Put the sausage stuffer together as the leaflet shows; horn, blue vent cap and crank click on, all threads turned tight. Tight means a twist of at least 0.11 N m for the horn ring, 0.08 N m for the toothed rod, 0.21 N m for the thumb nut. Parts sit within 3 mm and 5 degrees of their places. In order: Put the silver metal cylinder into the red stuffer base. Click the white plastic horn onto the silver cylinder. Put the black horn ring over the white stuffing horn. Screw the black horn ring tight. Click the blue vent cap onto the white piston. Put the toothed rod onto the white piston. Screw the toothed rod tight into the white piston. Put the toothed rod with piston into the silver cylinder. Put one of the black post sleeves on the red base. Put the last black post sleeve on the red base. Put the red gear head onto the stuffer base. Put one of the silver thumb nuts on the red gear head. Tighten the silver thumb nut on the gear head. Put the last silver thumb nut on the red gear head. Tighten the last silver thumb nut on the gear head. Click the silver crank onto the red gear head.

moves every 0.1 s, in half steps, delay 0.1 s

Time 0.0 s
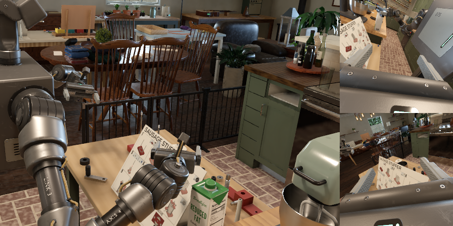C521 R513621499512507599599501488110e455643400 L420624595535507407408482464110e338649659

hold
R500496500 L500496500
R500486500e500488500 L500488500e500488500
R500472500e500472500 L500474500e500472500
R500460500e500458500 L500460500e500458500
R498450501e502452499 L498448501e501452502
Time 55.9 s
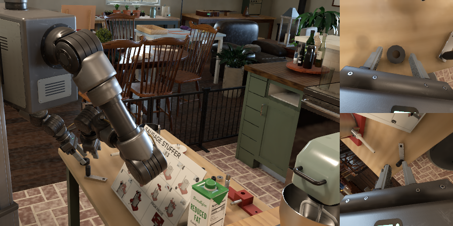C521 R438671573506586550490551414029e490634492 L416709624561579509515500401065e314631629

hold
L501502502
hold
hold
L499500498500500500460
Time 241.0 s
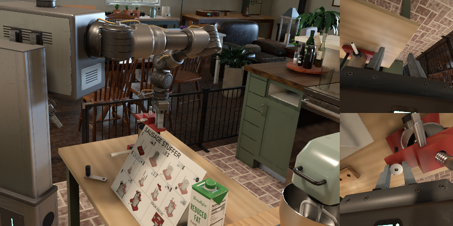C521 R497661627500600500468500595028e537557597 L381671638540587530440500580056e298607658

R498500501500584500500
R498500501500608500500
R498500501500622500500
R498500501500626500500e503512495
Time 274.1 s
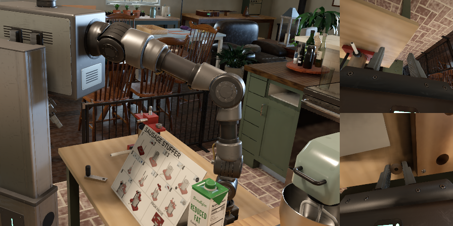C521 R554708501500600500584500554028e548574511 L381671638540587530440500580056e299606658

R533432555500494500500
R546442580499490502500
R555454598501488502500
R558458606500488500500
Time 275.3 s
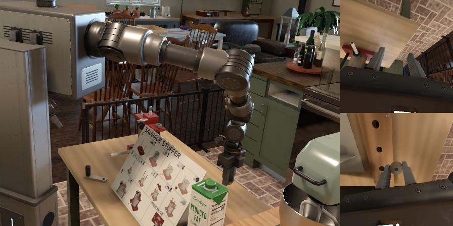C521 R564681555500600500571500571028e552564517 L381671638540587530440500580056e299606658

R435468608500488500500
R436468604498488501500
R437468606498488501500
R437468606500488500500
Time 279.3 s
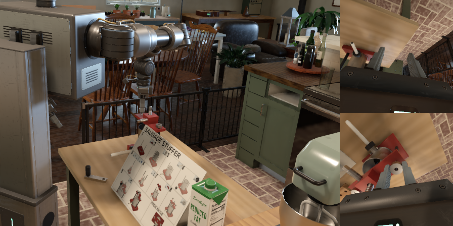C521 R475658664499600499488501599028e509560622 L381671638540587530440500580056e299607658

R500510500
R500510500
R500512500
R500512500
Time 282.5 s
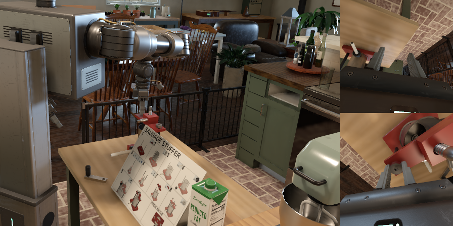C521 R475661664501600500495500400027e510568621 L381671638540587530440500580056e299606659

R501502498500628500500e500496500
R501502498500626500500
R499502498500626500500e497496503
R499502498500628500500e500498500
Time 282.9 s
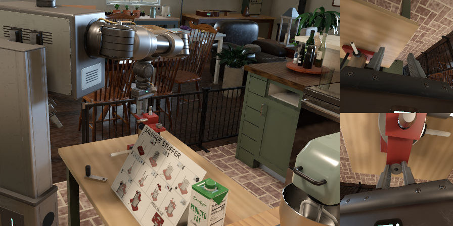C521 R475661664501600500423500436027e510568621 L381671638540587530440500580056e299606659

R499502498500624500500e500494500
R499502498500604500500
R499502498500578500500
R501502498500544500500
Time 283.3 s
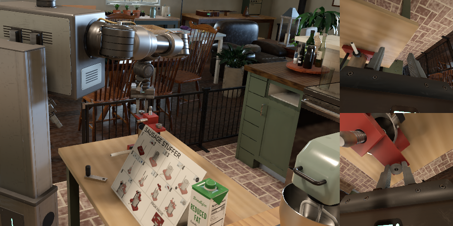C521 R475661664500600499400500506027e510569621 L381671638540587530440500580056e299606659

hold
hold
hold
R499502498500500500514
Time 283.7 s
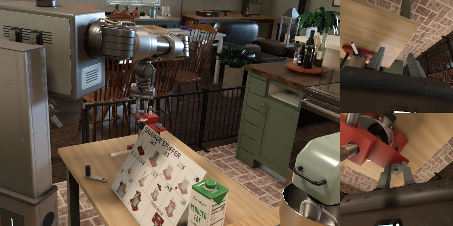C521 R475661664500600499402500519027e510569620 L381671638540587530440500580056e299606659

hold
hold
R500500500
hold
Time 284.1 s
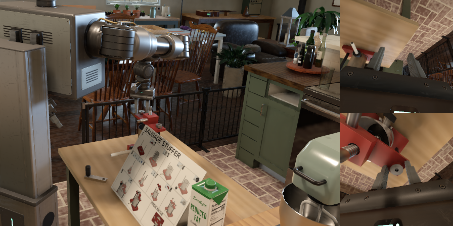C521 R475661664500600499402500519041e510570620 L381671638540587530440500580056e299606659

hold
R500500500500488500500
R500500500502466499500
R500500500502434499500e499480504
R500498500500402500500
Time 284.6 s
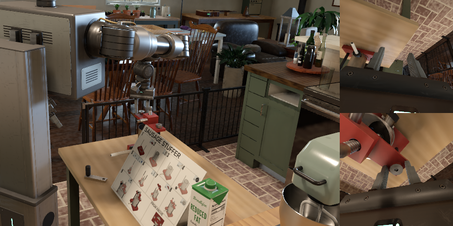C521 R475662664500600500400500499041e510568621 L381671638540587530440500580056e299606659

R500498500500382500500
R500500500500376500500e495470506
R500500500500374500500
R500500500500372500500
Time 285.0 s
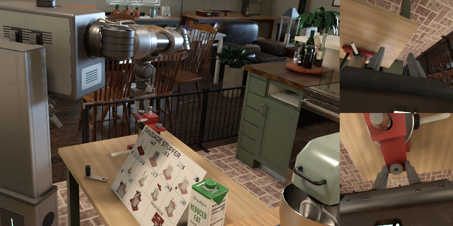C521 R475661664500600500431500428041e509563622 L381671638540587530440500580056e299606659

R500500500500374500500e487468512
R502500499500374500500
R500498500500374500500
R499498498500374500500
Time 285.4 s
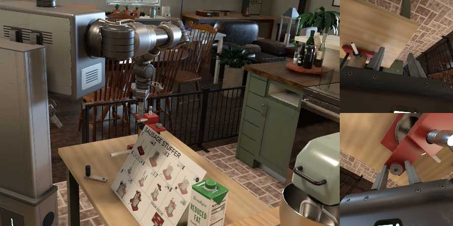C521 R475661664500600500508500400041e506557624 L381671638540587530440500580056e299606659

R499500498500374500500
R500500500500374500500e491486505
R500500500500374500500e496496501
R500498500500374500500e499500498
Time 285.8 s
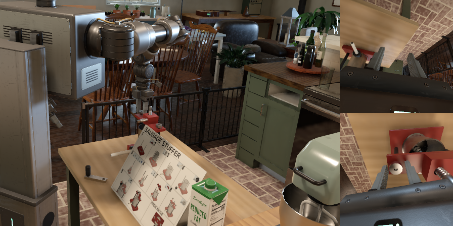C521 R475661664500600500580500439041e505554625 L381671638540587530440500580056e299606659

R502498499500374500500e502500499
R500500500500372500500e500502500
R500500500500374500500e500502500
R500500500500374500500e499498502
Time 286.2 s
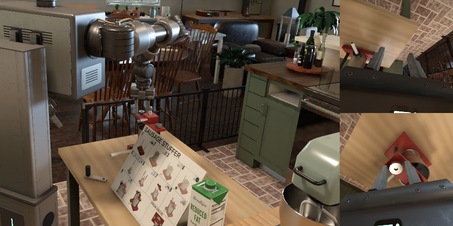C521 R475661664500600500598500518041e505554625 L381671638540587530440500580056e299606659

R500500500500374500500e501500502
R500500500500372500500e501500502
R500500500500374500500e501500502
R500498500500374500500e501498502
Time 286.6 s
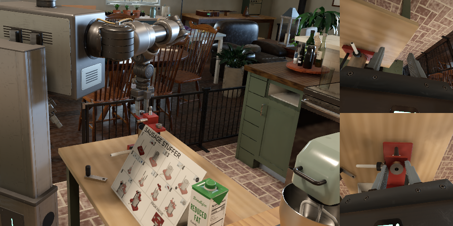C521 R475661664500600500553500585041e505553625 L381671638540587530440500580056e299607659

R500500500500386500500e498498501
R500500500500406500500
R500500500500440500500e498498501
R500498500500470500500
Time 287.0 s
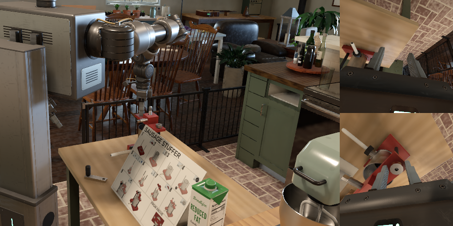C521 R475661664500600500492500600041e504552625 L381671638540587530440500580056e299607658

hold
hold
hold
R499500498500500500460
hold
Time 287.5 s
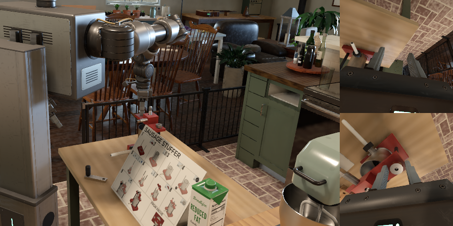C521 R475661664500600500489500599037e504553625 L381671638540587530440500580056e299607658

hold
hold
R501500498498504501500
R501500498498524501500
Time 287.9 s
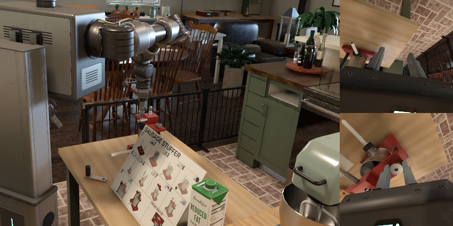C521 R475661664500600500489500599029e504553625 L381671638540587530440500580056e299607658

R501500498500548500500
R501500498500582500500
R501500498500608500500
R501500498500624500500
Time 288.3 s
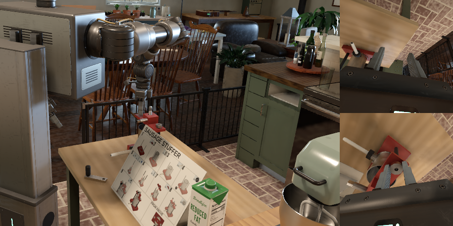C521 R475661664500600500536500593029e506556624 L381671638540587530440500580056e299607658

R501500498500626500500
R501500498500626500500
R499500498500628500500
R499500498500626500500
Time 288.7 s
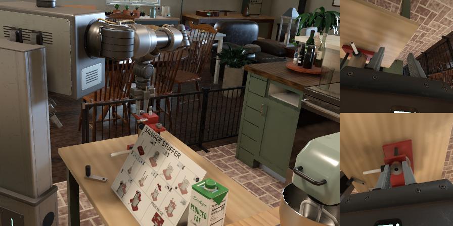C521 R475661664500600500593500536029e509563622 L381671638540587530440500580056e299607658

R499502498500628500500
R499502498500626500500
R499502498500626500500e504522493
R499502498500626500500e503510495
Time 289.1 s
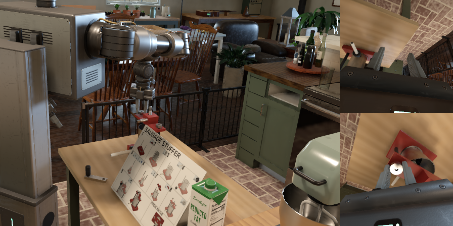C521 R475661664500600500589500455029e510568621 L381671638540587530440500580056e299607659

R499502498500626500500e501502498
R499502498500626500500e500502500
R499502498500626500500e499496502
R499502498500626500500e500498500
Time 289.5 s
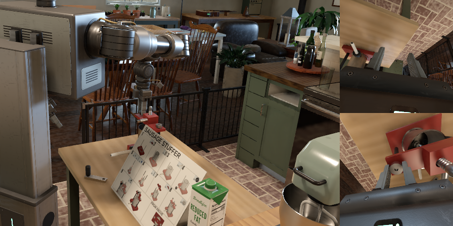C521 R475661664500600500526500404029e510568621 L381671638540587530440500580056e299606659

R499502498500626500500e500498500
R499502498500628500500e500504500
R499502498500626500500e500502500
R499502498500626500500e500504500
